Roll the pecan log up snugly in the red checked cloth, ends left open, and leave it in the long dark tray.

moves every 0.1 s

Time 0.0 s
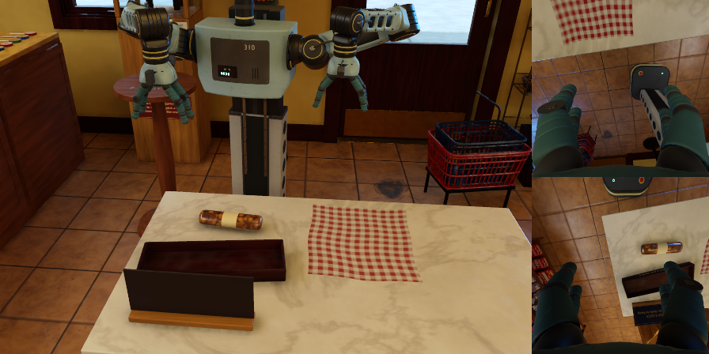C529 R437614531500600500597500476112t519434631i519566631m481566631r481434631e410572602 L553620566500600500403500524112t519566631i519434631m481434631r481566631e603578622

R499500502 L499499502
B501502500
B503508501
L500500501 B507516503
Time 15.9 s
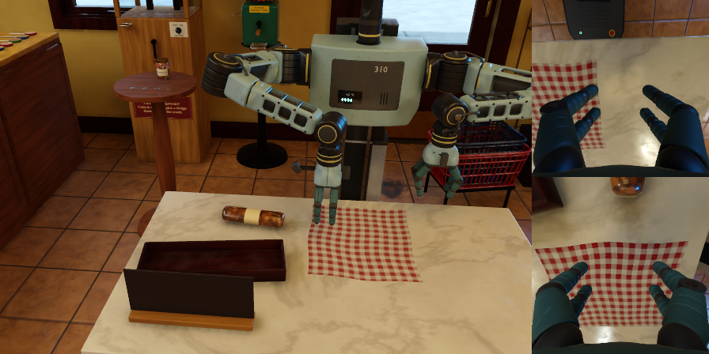C529 R537669509501600499517501599085t519450631i519550631m481550631r481450631e471592544 L611663521500600500599500487057t519537631i519463631m481463631r481537631e686605538

R424498520501503501500
R424500520501503501500e455505558
R425502520501503501500
R430503518501503501500
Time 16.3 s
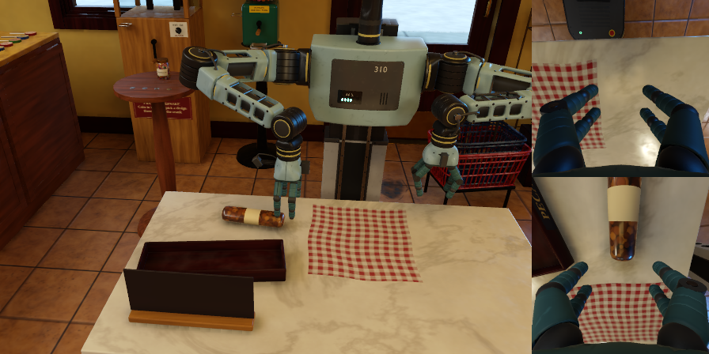C529 R512668514501600500520500598085t519450631i519551631m481550631r481449631e455593562 L611663521500600500599500487057t519537631i519463631m481463631r481537631e686605538

R438504517
R451504513500502501500
R466503510
R481502506
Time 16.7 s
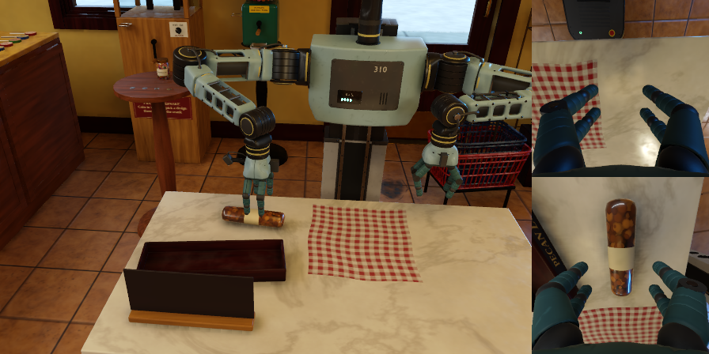C529 R495670518501600499522500598085t519450631i519551631m481550631r481449631e449597577 L611663521500600500599500487057t519537631i519463631m481463631r481537631e686605538

hold
R497500502
hold
hold
hold
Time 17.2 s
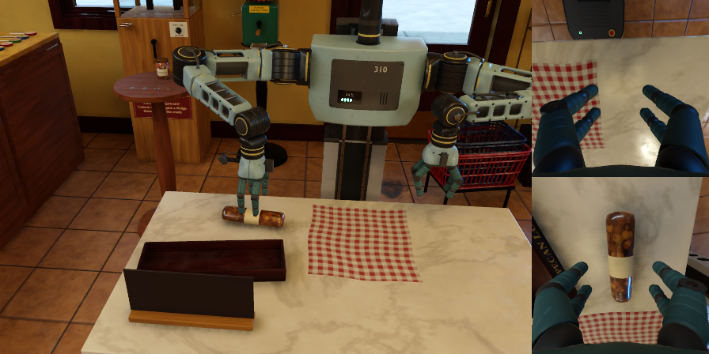C529 R493670519500600500522500597085t519450631i519551631m481550631r481449631e448598579 L611663521500600500599500487057t519537631i519463631m481463631r481537631e686605538

R499508500t500505500i500491500m500495500r500509500
R499517499501501500500
R498528499i500496500m500495500r500504500
R498534499t500505500i500496500m500495500r500504500
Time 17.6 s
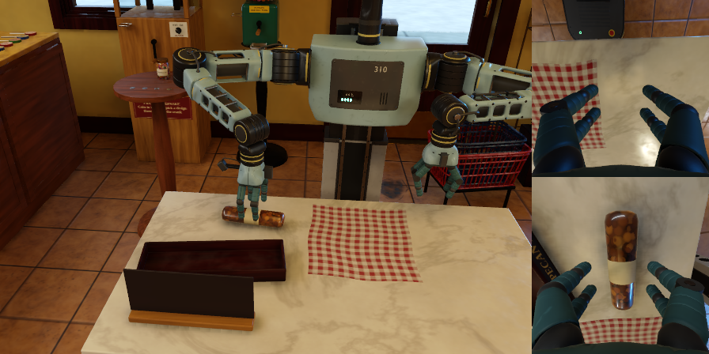C529 R492676518500600501523499597073t519454631i519544631m481546631r481456631e448599577 L611663521500600500599500487057t519537631i519463631m481463631r481537631e686605538

R499532500t500505500m500495500
R499524501t500501500m500497500e502503493
R500514501t500506500i500489499m500489500r500510499e502500494
Rt500503500i500496500m500495500r500504500
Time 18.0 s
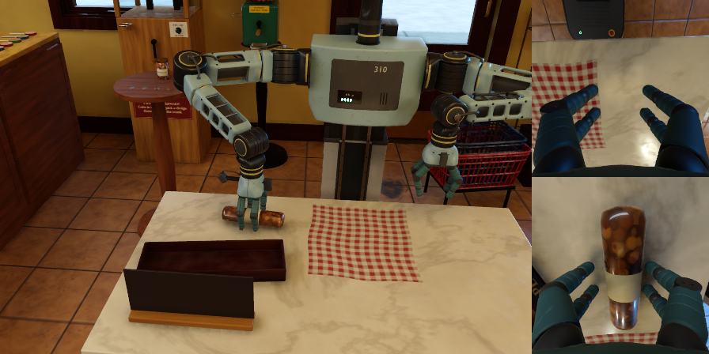C529 R492683518500600501523499597062t519460631i519538631m481538631r481462631e449600575 L611663521500600500599500487057t519537631i519463631m481463631r481537631e686605538

Rt500509499i500489499m500488499r500511499
Rt500498500i500505500m500504500r500496500
Rt500497500
Ri500507500
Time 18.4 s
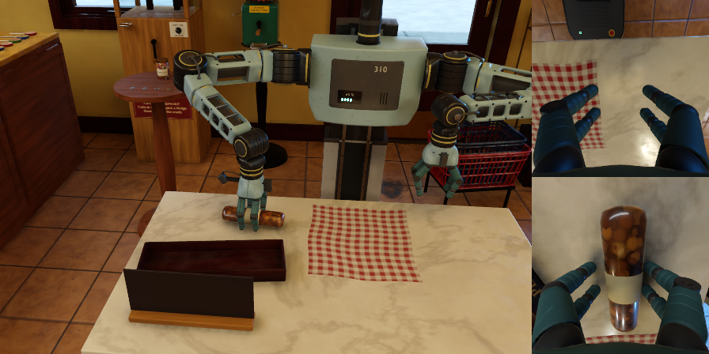C529 R492684518500600501523499597063t519460631i519539631m481539631r481461631e449600575 L611663521500600500599500487057t519537631i519463631m481463631r481537631e686605538

hold
hold
R501499501
hold
hold
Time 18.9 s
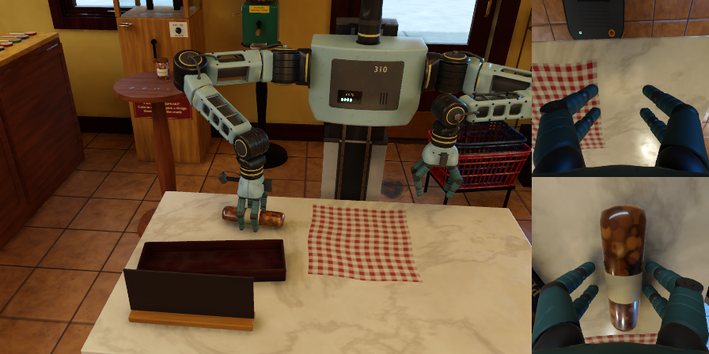C529 R492684518500600501523499597065t519459631i519541631m481541631r481459631e449600575 L611663521500600500599500487057t519537631i519463631m481463631r481537631e686605538

R501499501t500512500i500492500m500492500r500508500
hold
Rt500511500i500492500m500492500r500508500
Rt500507500i500493500m500493500r500507500
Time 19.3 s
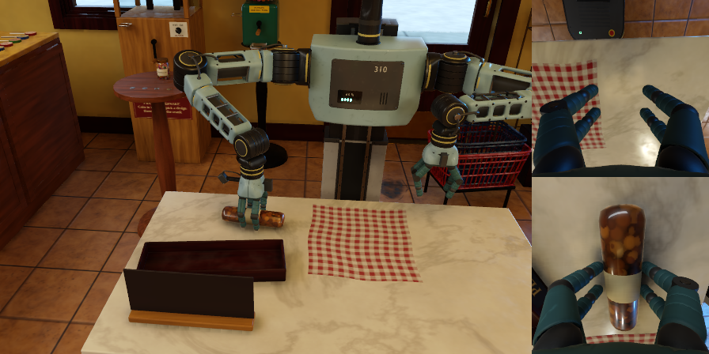C529 R492684518500600501523499597046t519471631i519534631m481534631r481467631e449600575 L611663521500600500599500487057t519537631i519463631m481463631r481537631e686605538

Ri500494500m500493500r500507500
Rt500505500i500494500m500492500r500506500
Rt500507499i500493500m500492499r500505500
Rt499509499m500492499r500506500
